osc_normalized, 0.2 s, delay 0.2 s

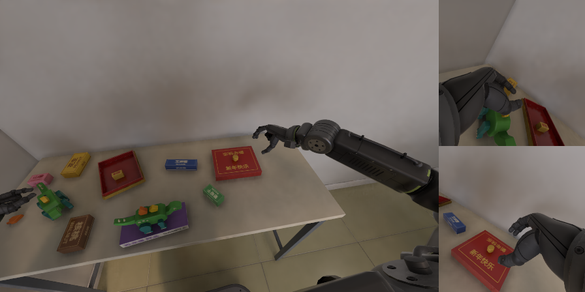R 513 -251 188, 21 42 -88, 95 12 29, 53, tips 12 6 105, 20 72 106, 6 72 105, -8 34 55, -18 33 50. L 505 501 133, 62 -74 -26, -76 -65 0, 8, tips 16 -25 104, 14 -53 105, 6 -36 55, -8 -33 50, -18 -34 45. Base. Camera 132 -18 586, 70 -15 -70, -21 -98 0

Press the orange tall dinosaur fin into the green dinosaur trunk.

[0.000, 0.002, 0.000, 0.000, 0.000, 0.000, -0.30, 0.000, 0.000, 0.000, 0.000, 0.000, 0.000, 0.000, 0.000, 0.000, 0.000, 0.000, 0.000, 0.000, 0.000, 0.000, -0.024, 0.152, -0.012, 0.245, 0.275, 0.060, 0.51, -0.008, 0.006, -0.002, 0.000, 0.000, 0.000, -0.003, 0.000, 0.009, 0.000, 0.000, 0.000, 0.000, 0.000, 0.000, 0.000, 0.000, 0.000]
